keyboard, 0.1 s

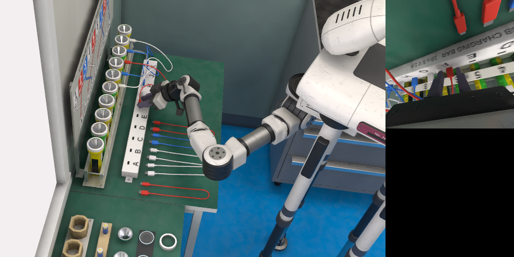R -18 1452 1387, -70 67 22, -30 0 -95, 29. Base. Camera 2285, 9 75 66, 99 -12 0

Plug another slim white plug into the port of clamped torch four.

> d2 r2 s1
